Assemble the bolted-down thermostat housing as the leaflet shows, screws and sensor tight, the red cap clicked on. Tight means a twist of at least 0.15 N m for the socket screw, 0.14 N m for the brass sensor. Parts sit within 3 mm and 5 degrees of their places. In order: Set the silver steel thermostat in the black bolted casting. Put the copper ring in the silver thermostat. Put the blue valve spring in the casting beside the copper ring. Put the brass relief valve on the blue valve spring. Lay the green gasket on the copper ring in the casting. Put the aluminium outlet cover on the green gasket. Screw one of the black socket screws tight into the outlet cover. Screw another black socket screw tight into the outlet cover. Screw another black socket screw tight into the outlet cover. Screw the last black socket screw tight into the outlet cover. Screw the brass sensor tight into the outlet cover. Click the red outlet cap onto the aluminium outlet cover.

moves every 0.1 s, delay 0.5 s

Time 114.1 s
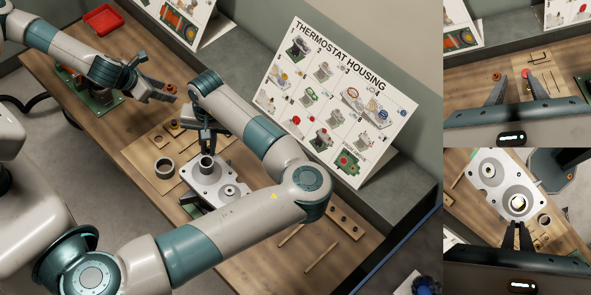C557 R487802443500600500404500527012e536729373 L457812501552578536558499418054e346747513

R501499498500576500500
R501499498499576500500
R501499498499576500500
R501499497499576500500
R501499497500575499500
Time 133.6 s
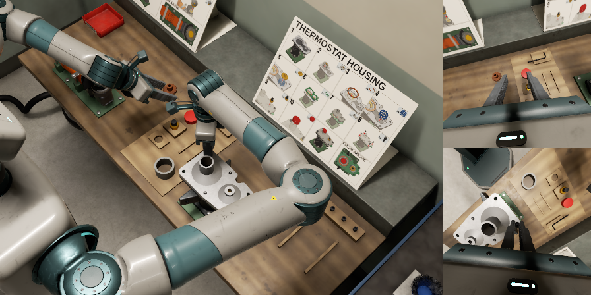C557 R488802443500600500529500596011e536732372 L457812501552578536558499418054e346747513

R500500499500578500500
R500500499500578500500
R501500499500579500500
R501500498500576499500
R501500498500557499500
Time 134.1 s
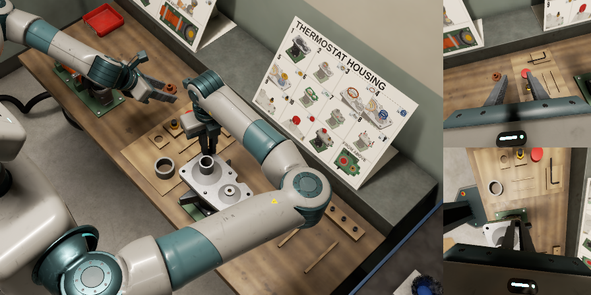C557 R488802443500600500595500532011e536734372 L457812501552578536558499418054e346748513

R501500498500534500500
hold
hold
hold
hold
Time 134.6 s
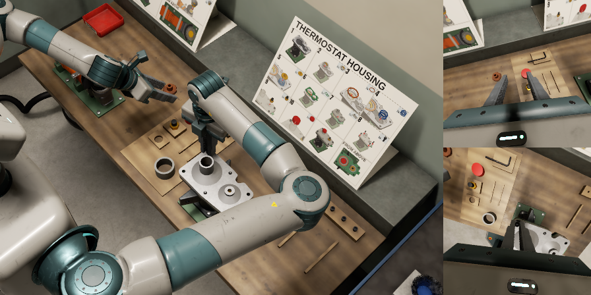C557 R487802443500600501575500433011e535737372 L457812501552578536558499418054e346748513

R501500498499523499500
R501500498499542499500
R501500498499542500500
R501500497500527500500
hold
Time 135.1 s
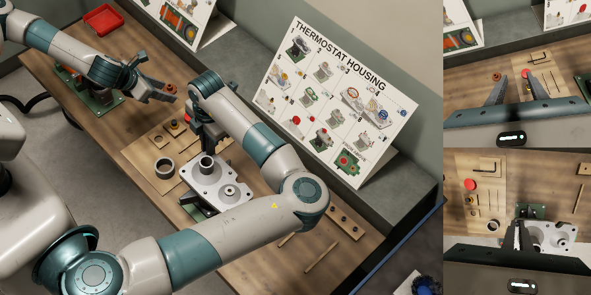C557 R487802443500600501560501420011e535739372 L457812501552578536558499418054e346748513

hold
hold
hold
R500500497500500500510
R500500497499500500506
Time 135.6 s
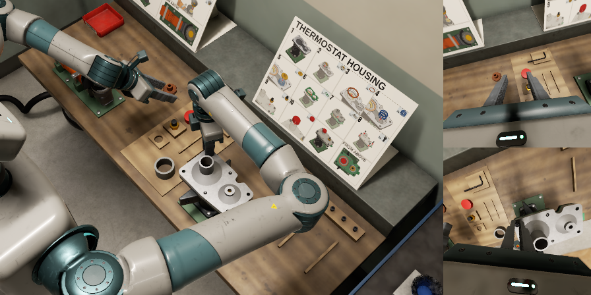C557 R488802443500600501524501403012e535740372 L457812501552578536558499418054e346748513

hold
R500499499
R504494499500495500500
R512487497501488500500
R527486494501476500500
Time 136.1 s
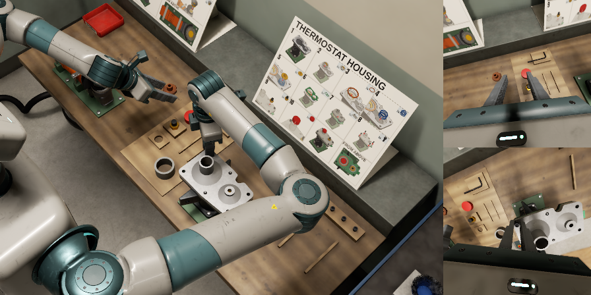C557 R488802443500600500523500403018e535740372 L457812501552578536558499418054e346748513

R544492490501463500500e515486474
R555500487500452500500
R560509486500445500500
R560514486500443500503
R558516486501441500500
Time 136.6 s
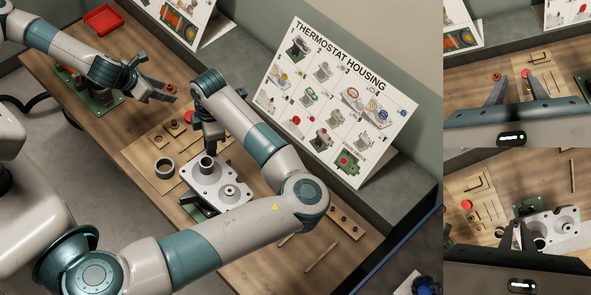C557 R489800443500600500530500404018e535739371 L457812501552578536558499418054e346748513

R556517485501441500500
R555518485501440500500
R554519485501440499500
R553520485501440499500
R552520485501440499500
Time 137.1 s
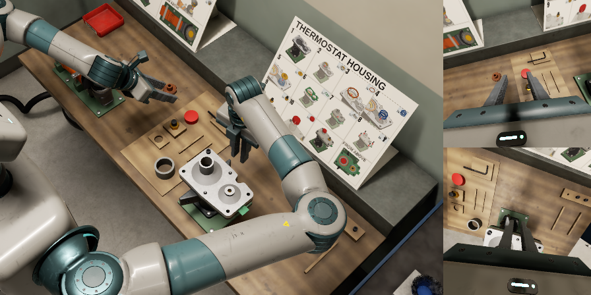C557 R511802438500600500582500443021e541736360 L457812501552578536558499418054e346748513

R551521484501440500503
R551522484501441500500
R552523483500441500500
R552523484501442499500
R553525483501442499500
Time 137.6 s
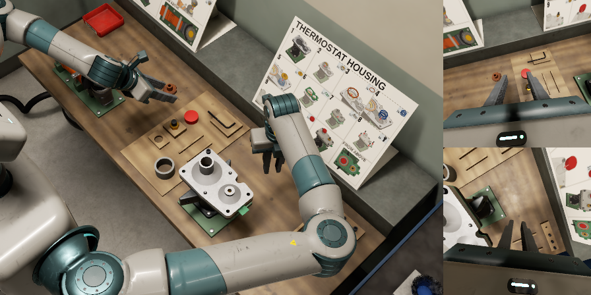C557 R532810432500600500598500521021e544737348 L457811501552578536558499418054e346748513

R553526482501442499500e500506496
R552528482500445499500
R549528482501450499500
R540525485501462499500
R529522488501475499500
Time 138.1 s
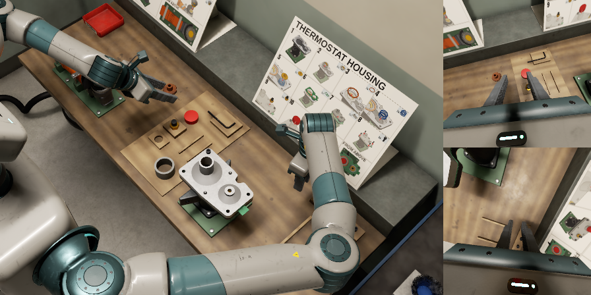C557 R555820425499600500546500589024e546740341 L457811501552578536558499418054e346748513

R517515493500486499500
hold
hold
hold
hold
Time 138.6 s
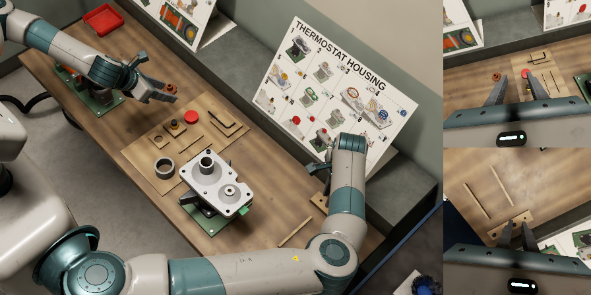C557 R573831419499600500485499599024e545743340 L457812501552578536558499418054e346747513

R499499499
hold
hold
hold
hold
R499499500
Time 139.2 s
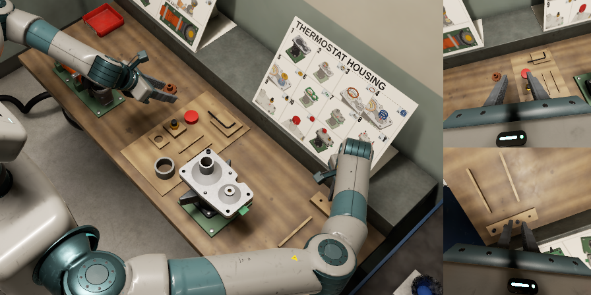C557 R575833418500600500479500598024e545744340 L457811501552578536558499418054e346747513

hold
R498499500
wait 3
R500506500
R501513501
R501518501
R501517500
R500514499
R500510499
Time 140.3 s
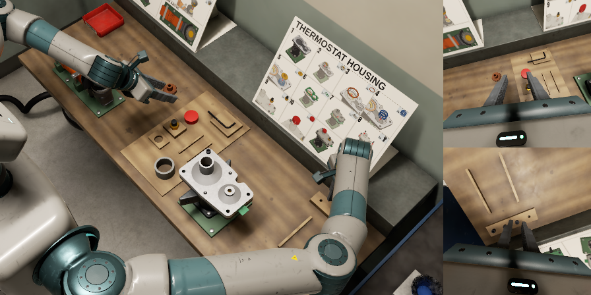C557 R575833418500600500479500598024e545745341 L457811501552578536558499418054e346747513

R500506499
hold
hold
hold
R499499499500500500476
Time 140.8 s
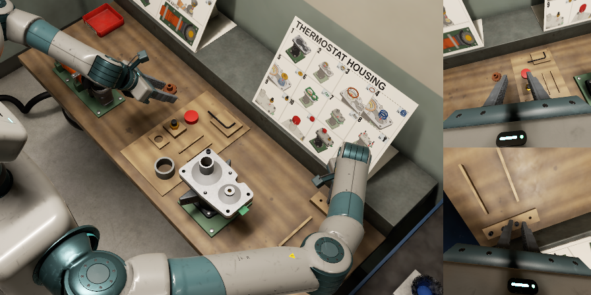C557 R576840419500600500479500598024e544748343 L457812501552578536558499418054e346747513

hold
hold
hold
hold
hold
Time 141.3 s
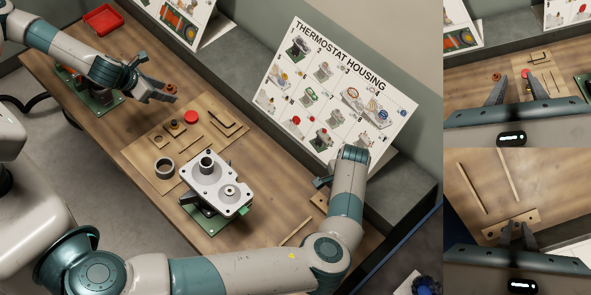C557 R576841419500600500479500598024e543749343 L457811501552578536558499418054e346747513

R498487499
R496474498
R485460493
R472452488500499500500
R458451483500491500500
R450452481500481500500
R445455479500470501500
R443456479499462501500
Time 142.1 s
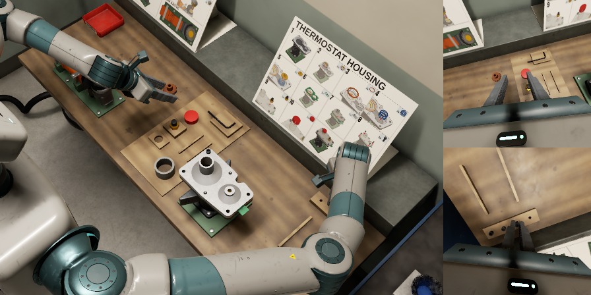C557 R575835418500600500479500598012e545745341 L457812501552578536558499418054e346747513

R441458480499455502500
R439460481499452501500e503478485
R438462482499449501500
R437464482499448501500
R436465482499448501500
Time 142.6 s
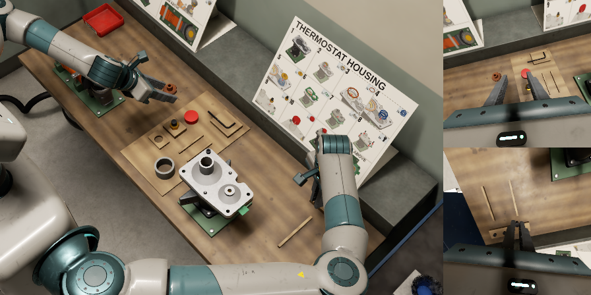C557 R558818413501600501460500591012e547738329 L457811501552578536558499418054e346747512

R435467483499449501500
R433470483499452501500
R433474485499455501500
R437481486499462501500e500490519
R443489489499471501500e499493521
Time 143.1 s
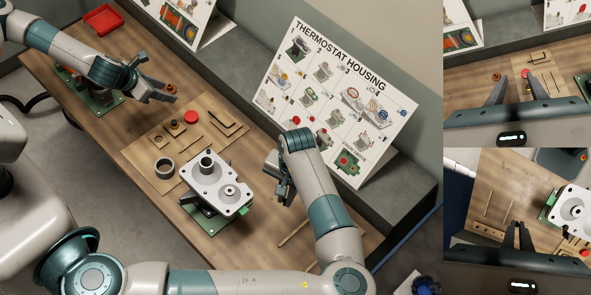C557 R532802406501600501409501541012e548728322 L457811501552578536558499418054e346748513

R457498491499482501500
R471506494500490501500
R484507496500496501500
hold
hold
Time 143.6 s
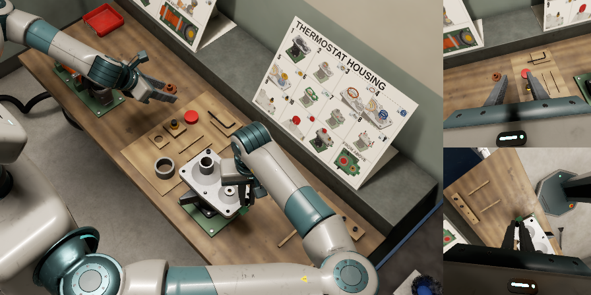C557 R507793400501600500401501485012e548724326 L457811501552578536558499418054e346748513

hold
hold
hold
hold
R500501499500496500500
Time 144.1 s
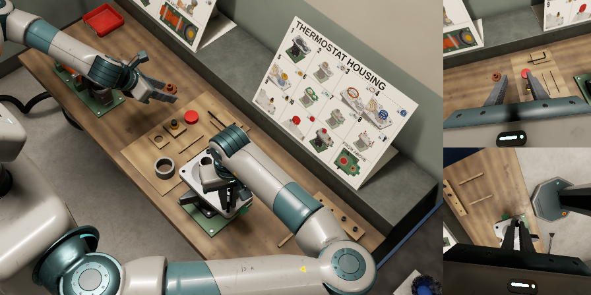C557 R500795399500600500403500477012e548725329 L457812501552578536558499418054e346748513

R500503499500491500500
R500505499500489500500
R500508499500489499500
R500510499
R500512499
R499513499500498500500
R499512499
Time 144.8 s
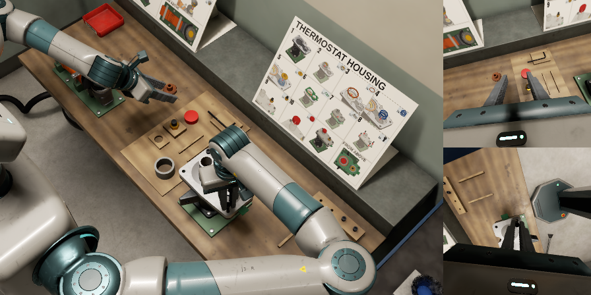C557 R500795399500600500404500471012e548725329 L457811501552578536558499418054e346748513

R500508499
R500504499
hold
hold
R500500499501523500500
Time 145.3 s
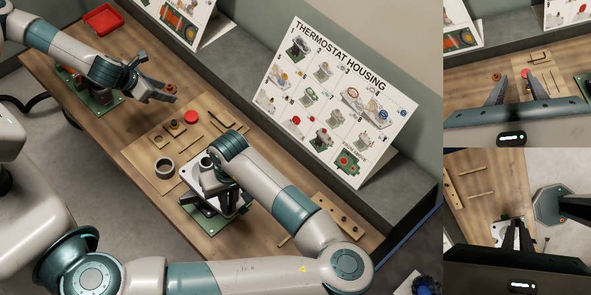C557 R500800399500600499407500463012e548728330 L457812501552578536558499418054e346748513

R500500499501546499500e500503499
R500500499500566499500
R500500499500573499500
R499500499500575500500e500504500
R499500499500575500500
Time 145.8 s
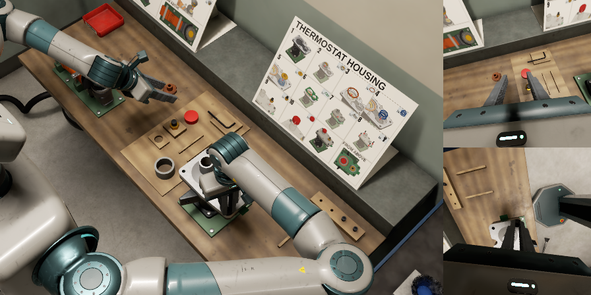C557 R500801399500600499407500464012e548729330 L457811501552578536558499418054e346748513

R499500499500576500500
R499500499500576500500
R499500499500576500500e499505501
R499500500500576500500
R499500500500576499500
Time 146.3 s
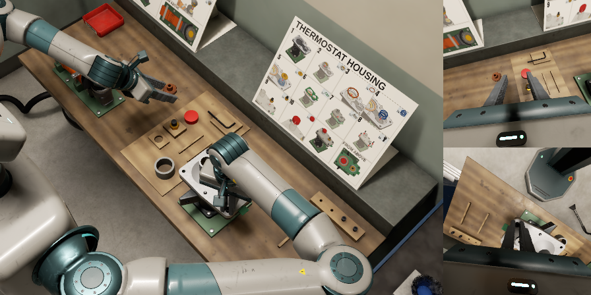C557 R500801399501600500413501549012e548731329 L457812501552578536558499418054e346747513

R499500500500576499500
R499500500500575499500e500504501
R499499500501575500500
R499499500501576500500
R499499500501576500500
